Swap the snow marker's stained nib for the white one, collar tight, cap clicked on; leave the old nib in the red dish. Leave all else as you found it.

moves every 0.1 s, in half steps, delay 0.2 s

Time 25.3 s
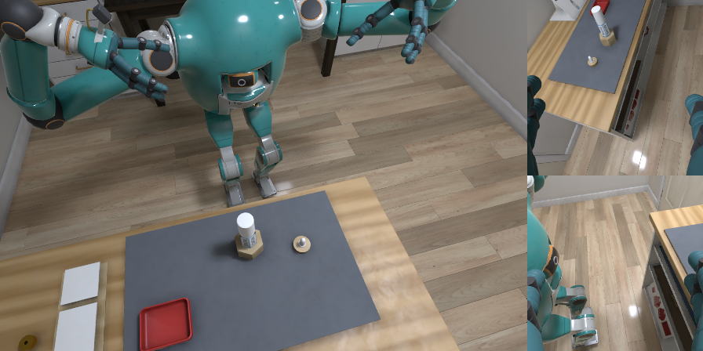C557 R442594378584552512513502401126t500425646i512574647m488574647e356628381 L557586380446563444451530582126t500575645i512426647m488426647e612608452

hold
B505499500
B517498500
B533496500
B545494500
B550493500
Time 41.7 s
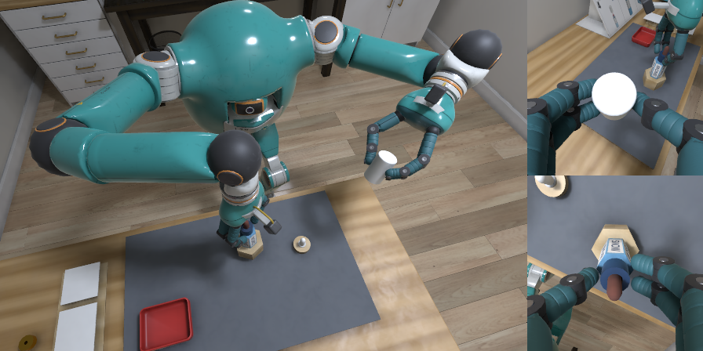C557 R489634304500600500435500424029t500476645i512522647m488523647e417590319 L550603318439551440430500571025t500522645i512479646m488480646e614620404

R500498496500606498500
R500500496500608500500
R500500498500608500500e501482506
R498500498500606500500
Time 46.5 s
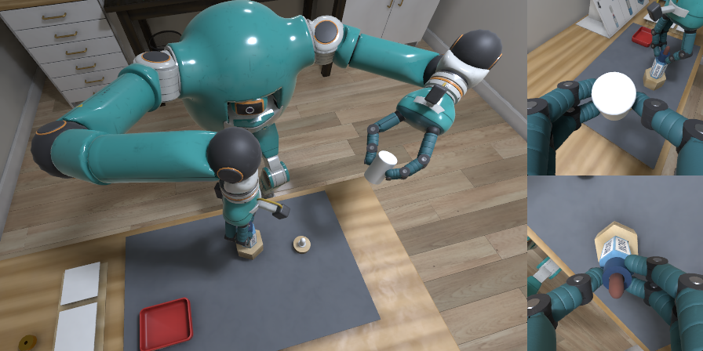C557 R489633305500600500478500402016t500483644i512516646m488516646e417591319 L550603318439551440430500571025t500521645i512479647m488479646e614620404

R498500500500392500500e500508498
R498498500500392502500
R498498498500392502500
R498500498500396500500t500510496
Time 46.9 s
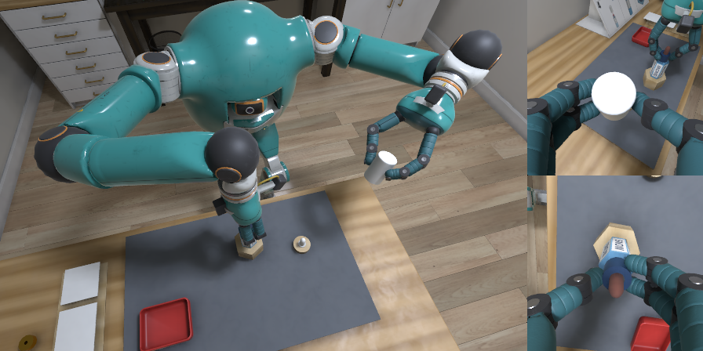C557 R488633305500600500557500418016t500483644i512517646m488516646e417594318 L550604318439551440430500571025t500521645i512479647m488479646e614620404

R498500500500430500500i500491497m500492497
R500500500500472500500
hold
hold
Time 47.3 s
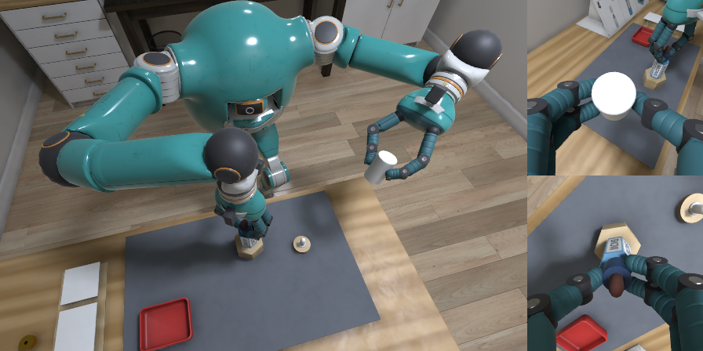C557 R488633304500600500593500464017t500482644i512517646m488516646e417596318 L550603318439551440430500571025t500521645i512479647m488479646e614620404

R500500500500504500500t500509497i500492497m500493497
R500500500500506500500t500504499i500497499m500497499
R500500502500510500500t500499500i500501500m500501500
R500500502500520500500t500498500i500502500m500502500e500490502 Lt500475488i500520492m500518494
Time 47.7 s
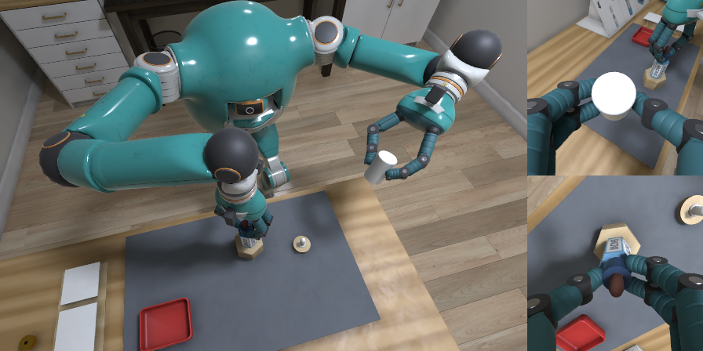C557 R488633304500600500594500466017t500482644i512517646m488516646e417596318 L550603318439551440430500571025t500521645i512479647m488479646e614620404

R500500500500554500500t500497500i500503500m500503500
R500500502500588500500t500497500i500503500m500503500
R502500502500604500500
R502498500500608500500t500500499e500486504
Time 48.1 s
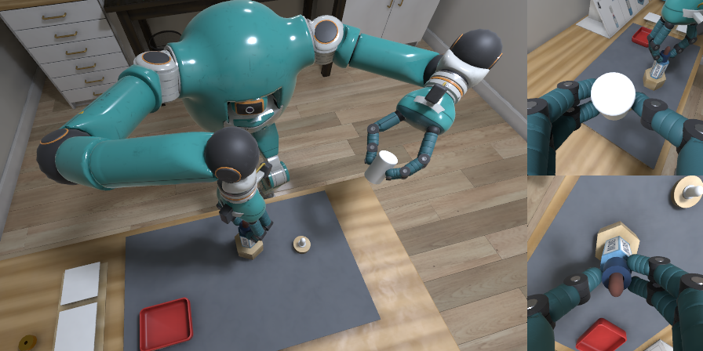C557 R488633304500600500579500439022t500479645i512519646m488519646e417595318 L550603318439551440430500571025t500521644i512479647m488479646e614620404

R502500500500608498500t500501500
R502500500500608498500
R502500500500608500500i500501500m500501500
R504500498500608500500e502484504
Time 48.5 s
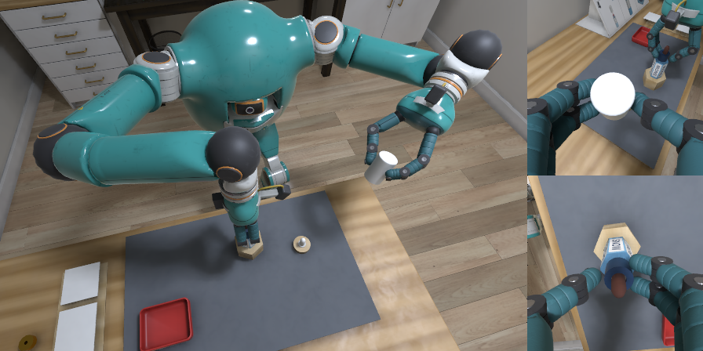C557 R488633305500600500509500400025t500479645i512521647m488520646e417593319 L550603318439551440430500571025t500521644i512479647m488479646e614620404

R504500498500608500500t500499500i500501500
R500498498500608500500t500498500i500501500m500501500
R500500498500608498500m500501500
R500500498500606498500t500498501e497484506
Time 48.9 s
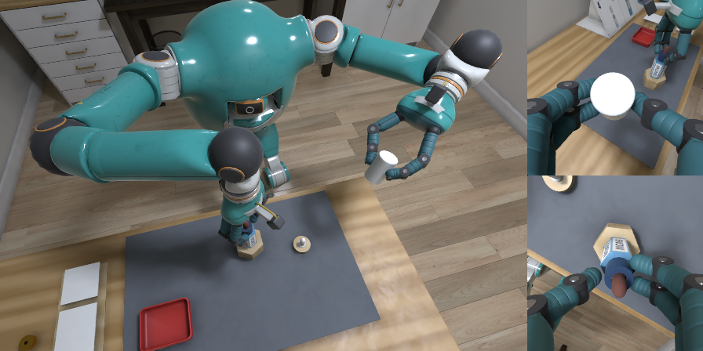C557 R489633304499600500433500426026t500479645i512522647m488521647e417590319 L550603318439551440430500571025t500521644i512479647m488479646e614620404

R500500498500606500500
R500498498500608500500
R500500498500608500500
R498500498500608500500e497486506
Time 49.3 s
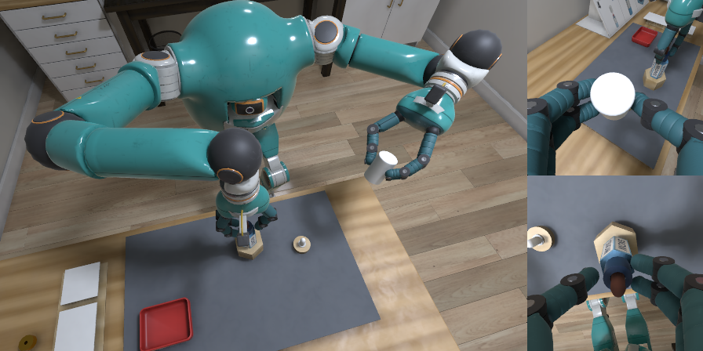C557 R489633304500600500401500488029t500476646i512522647m488522647e417587320 L550603318439551440430500571025t500521644i512479647m488479646e614620404

R498500498500608500500
R500500498500608498500
R498500498500608498500e497486506
R496500498500608500500
